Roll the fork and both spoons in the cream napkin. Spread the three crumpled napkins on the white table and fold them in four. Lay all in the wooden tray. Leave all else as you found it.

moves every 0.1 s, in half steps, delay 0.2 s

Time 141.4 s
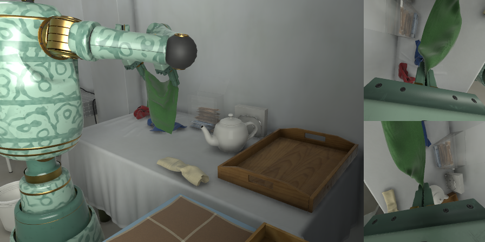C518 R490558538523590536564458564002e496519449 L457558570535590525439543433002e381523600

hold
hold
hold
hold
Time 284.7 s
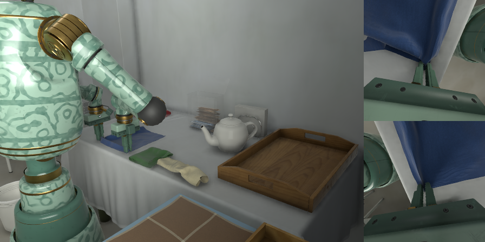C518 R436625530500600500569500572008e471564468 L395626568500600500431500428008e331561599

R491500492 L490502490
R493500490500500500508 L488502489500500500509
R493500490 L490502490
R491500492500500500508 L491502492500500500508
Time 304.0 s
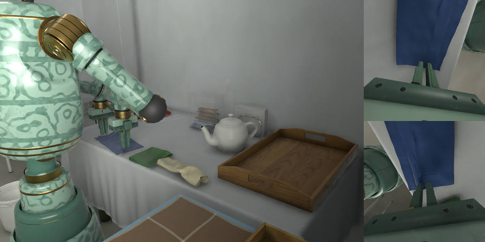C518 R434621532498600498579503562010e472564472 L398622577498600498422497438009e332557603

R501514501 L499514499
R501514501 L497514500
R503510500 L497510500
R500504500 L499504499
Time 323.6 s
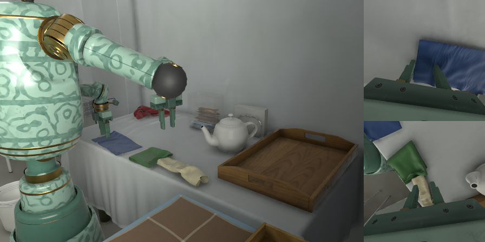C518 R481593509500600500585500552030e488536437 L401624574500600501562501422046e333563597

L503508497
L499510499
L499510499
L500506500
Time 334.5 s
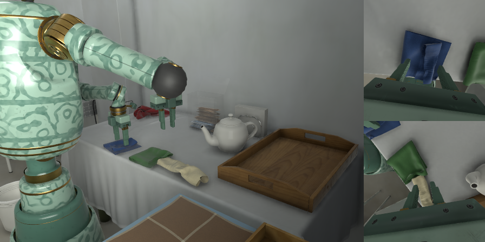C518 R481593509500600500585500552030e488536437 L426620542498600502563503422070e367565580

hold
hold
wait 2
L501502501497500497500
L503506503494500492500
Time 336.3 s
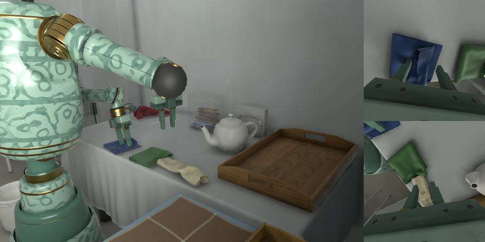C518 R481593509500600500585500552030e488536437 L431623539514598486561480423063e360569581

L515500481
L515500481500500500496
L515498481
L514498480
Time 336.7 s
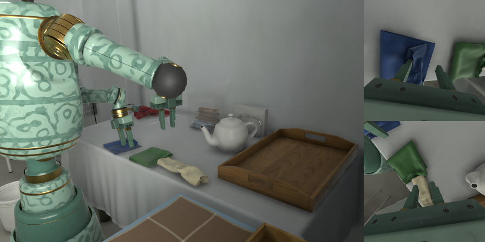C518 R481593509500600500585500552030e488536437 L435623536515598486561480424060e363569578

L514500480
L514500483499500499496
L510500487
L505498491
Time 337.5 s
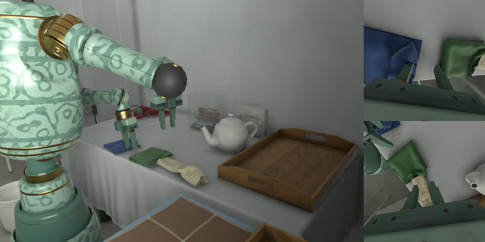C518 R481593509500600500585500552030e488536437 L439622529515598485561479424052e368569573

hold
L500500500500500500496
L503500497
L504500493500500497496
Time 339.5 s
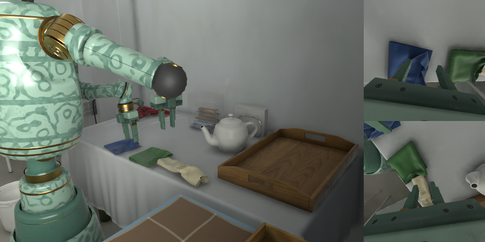C518 R481593509500600500585500552030e488536437 L438618542508599493562489422070e370565578

L493500519
L497500506
hold
hold
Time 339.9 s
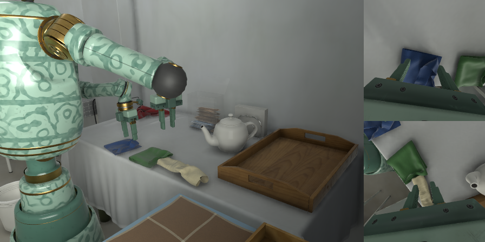C518 R481593509500600500585500552030e488536437 L436618548506600494562491422070e366564582

L500502497497500497500
L501508493494500494500
L500514489493500493500
L503516486491500492503
L504512484491500489500
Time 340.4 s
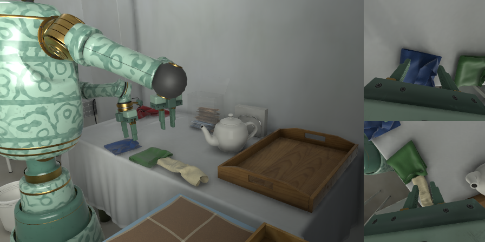C518 R481593509500600500585500552030e488536437 L436619547508599492562489422070e365565582

L504510484493500490496
L505504486
L508502486497500497497
L511500486
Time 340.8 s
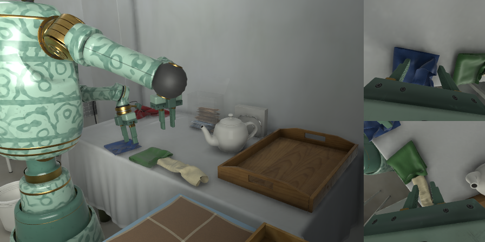C518 R481593509500600500585500552030e488536437 L436622544515598486561480423069e362568581

L512500484499500499497
L512498484
L512498484500500500497
L514498486
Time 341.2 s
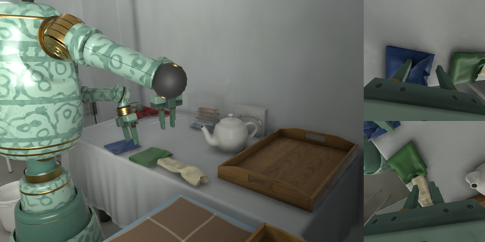C518 R481593509500600500585500552030e488536437 L439622541516598485561478424063e364568579

L512500487499500499496
L512500484
L512500484499500499497
L514500483
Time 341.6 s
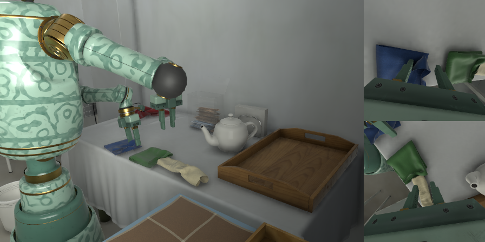C518 R481593509500600500585500552030e488536437 L442622538516597484561478424056e367568576

L514500480499500499496
L512500481
L512500484499500499496
L508500489
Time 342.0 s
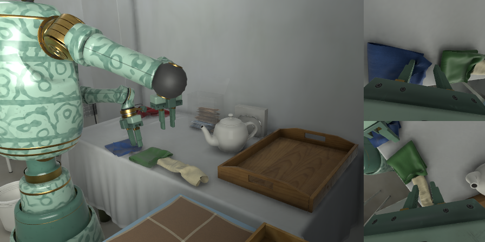C518 R481593509500600500585500552030e488536437 L444623534517597484561477424049e369568573

L504500493
hold
hold
hold
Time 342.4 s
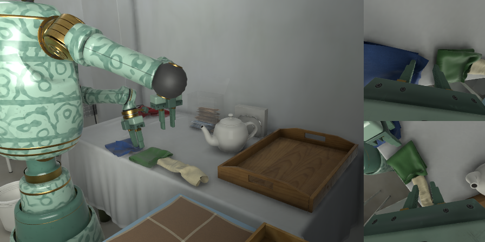C518 R481593509500600500585500552030e488536437 L446623532517597483560476424045e371567571

hold
L499494504501500499503
L495490509501500499505
L490488516500500500500
L485488519500500500508
L479490522
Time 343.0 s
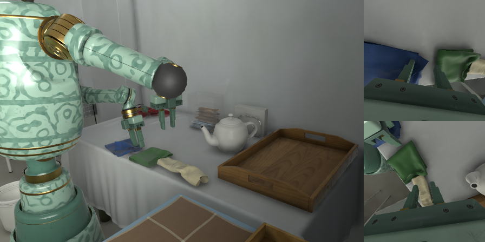C518 R481593509500600500585500552030e488536437 L446622533518597484560476424050e370567572

L472494523501500501509
L467498526
L464498526500500503508
L465500522
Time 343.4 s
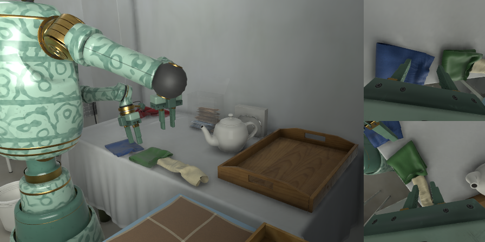C518 R481593509500600500585500552030e488536437 L442620537518597484560477424067e366568576

L469500515501500501500
L470500502
L469502489501500501503
L464504477
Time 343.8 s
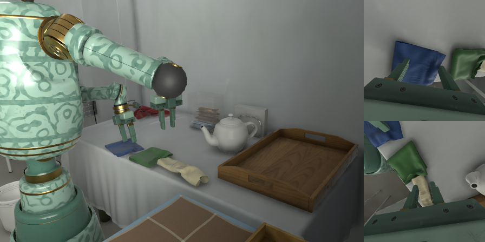C518 R481593509500600500585500552030e488536437 L435620542517597484561477424075e360568581

L461506471
L465504472
L473504477
L485504481
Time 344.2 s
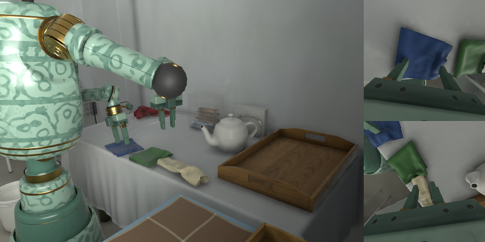C518 R481593509500600500585500552030e488536437 L427620538516598485561478424078e355570581

L497502483499500499495
L505500483
L511500483499500499493
L515500478
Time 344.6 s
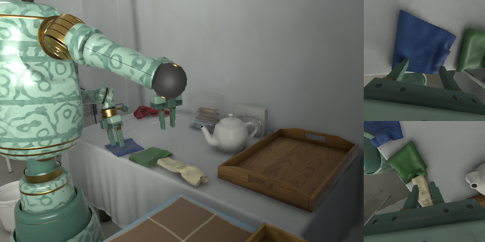C518 R481593509500600500585500552030e488536437 L424621534517597485561478424076e353572580

L518500476499500499496
L516500477
L515500478500500500495
L517500480
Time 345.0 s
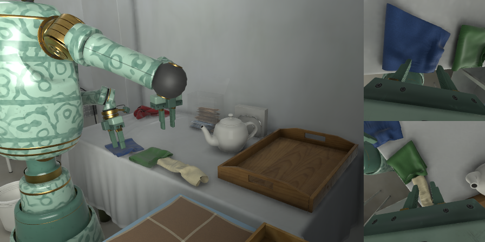C518 R481593509500600500585500552030e488536437 L427621529517597484561477424065e356573576

L517500480500500500495
L517502480
L515502481499500499495
L512500484
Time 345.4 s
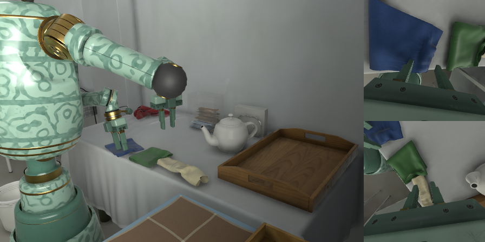C518 R481593509500600500585500552030e488536437 L430622525517597484561477424055e360573573

L508502489
L504504496
L501506499
L500506500
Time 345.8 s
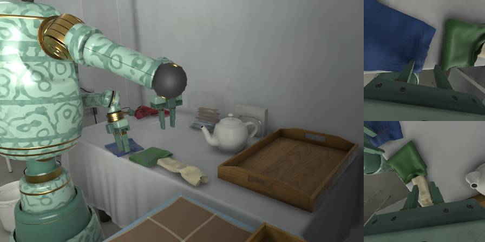C518 R481593509500600500585500552030e488536437 L433622522517597483561476424050e363573570

L499506499
hold
hold
L499496501501500501500
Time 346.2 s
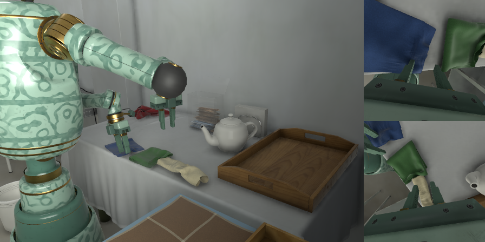C518 R481593509500600500585500552030e488536437 L433623521517597483561476424050e363573569

L499484501501500501497
L499470501501500501500
L497462500503500503495
L497464506504502504500
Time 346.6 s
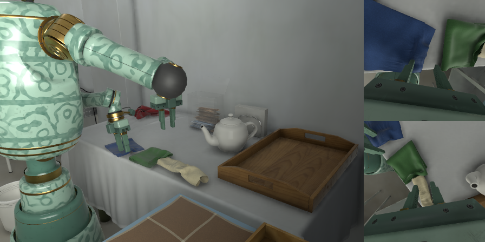C518 R481593509500600500585500552030e488536437 L433621522517597484561477424047e363573570

L497466511506504503500
L496466524506510503500
L494468538509516503500
R499500501 L493468554510520501500
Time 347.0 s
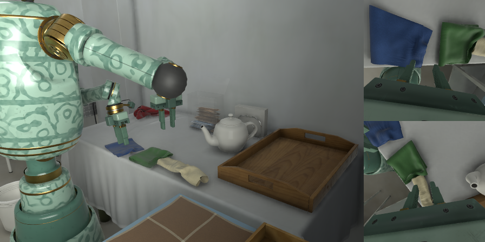C518 R481593509500600500585500552030e488536437 L433613523514598487559481422045e366571571

R497500503 L493468565511526500497
R496498507 L493470574511530500500
R495498511 L493472577513532501500
R492500517500498500500 L493474582513534501500
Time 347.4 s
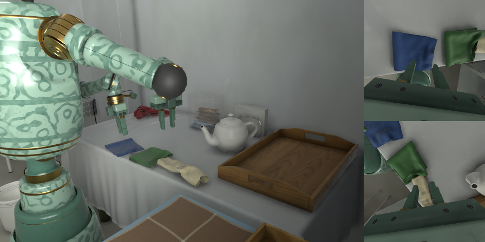C518 R481593509500600500585500552030e488536437 L431607536513599492545487412042e366566579

R489500526500496500500 L493478582513534501500
R488498530500494500500 L495484578513530501500e481482534
R485498533500494500500 L496490576513530501497e479488527
R484500537500494500500 L497496572511530500500
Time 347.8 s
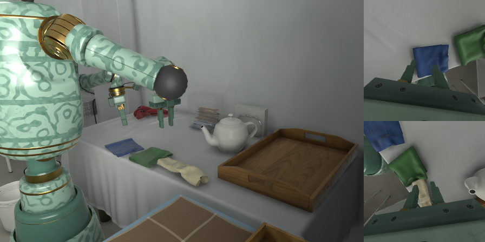C518 R479593514500600500584500554030e488538441 L430602553511599498522496402042e363560590

R483500541500494500500 L499498574511530500500
R481498543500494500500 L500498578513530498500
R481498543500494500500 L502498582513532498500
R483498544500494500500 L503498586514532500500
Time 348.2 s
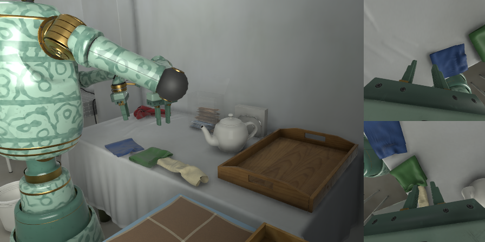C518 R476593522500600500582500558030e489541450 L430601569512599504500504400039e359557595

R481500543501494499500 L505498588514534500500
R483498541501494499500 L503500586514534500500
R484498540500494500500e490514543 L503500583514532500497
R485498536500494500500 L504498576514530500500
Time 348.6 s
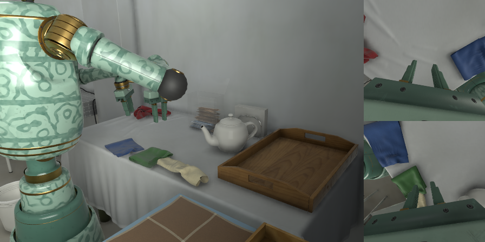C518 R472593531500600500579500561030e488543460 L431601588514599510475513404039e354554600

R485500533500494500500 L504498571514528500500
R488500527 L503498561511524500500
R491500521501496499500 L501498551508520500496
R493498516 L502498535507514498500
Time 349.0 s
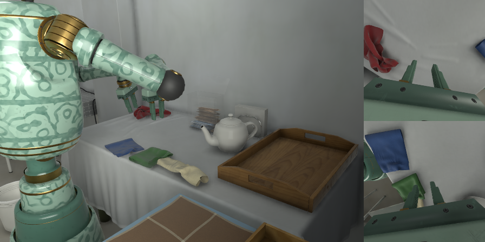C518 R469593539500600500576501565030e486545469 L432601604516597516455522413036e351552603

R496498510 L502498521506510500500
L500498511
hold
hold
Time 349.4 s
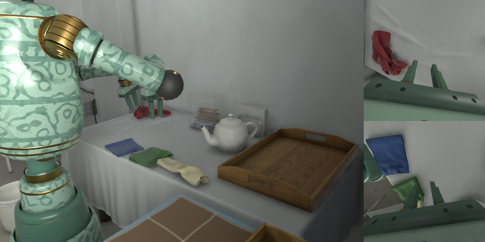C518 R468593542500600500575500566030e486545473 L432601611518597519446525419035e350550605

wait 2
B500501500
B500509500
B501523499
B501535498
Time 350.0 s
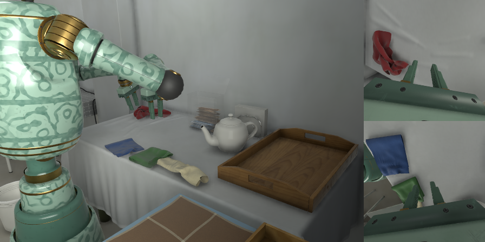C518 R468593542500600500575500566030e485545473 L432601611518597519447526419035e350550605

B501542498
B501542499
B501534499
R501500499 B501520499
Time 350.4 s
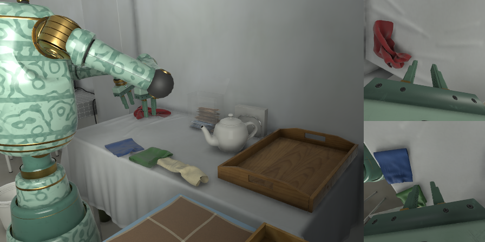C518 R458593551500600500576500566030e476545482 L423601620518597519446525420035e341550614

hold
hold
hold
R497498500
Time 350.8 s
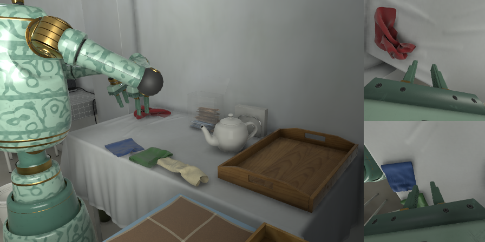C518 R452593558500600500576500565030e469545488 L417601627518597518446525420035e335550621

hold
hold
hold
L500500500500498500500
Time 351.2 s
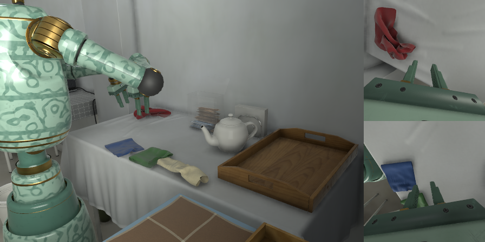C518 R452593558500600500576500565030e469545488 L417601627518597519446525420035e335550621

L500500500499496499500
L501500501500492497500
L501502501498490496500
L503504503498486496500
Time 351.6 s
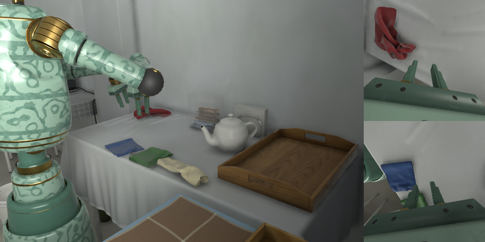C518 R452593558500600500576500565030e469545488 L417601627518597518447525419035e335550621

L503504506497482494497
L506504506497478494500
L506504506496476493500
L506506506496474490500
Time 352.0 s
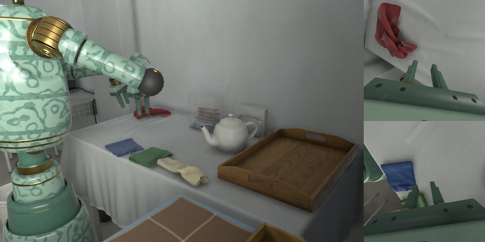C518 R452593558500600500576500565030e469545488 L418602627519596519457526414033e335551620

L506506506496472490500
L507506507496470490500
L509506508496468490500
L507508507494468489500
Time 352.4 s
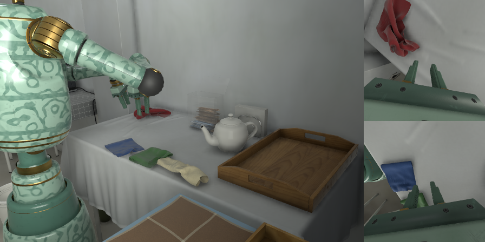C518 R452593558500600500576500565030e469545488 L419603629521596520476525406032e335552619

L507508507494468489500
L509508508494466489500
L509506508493466487497
L509506508493466487500
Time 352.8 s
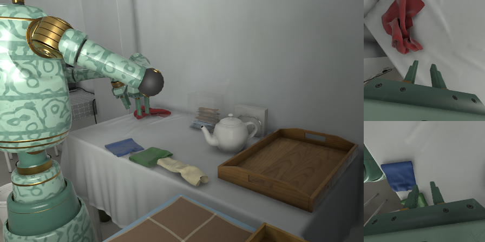C518 R452593558500600500576500565030e469545488 L421605631523595521501522402032e336554618

L509508508493466487500
L509508508493466487500
L509508508493466487500
L507508507493468487500
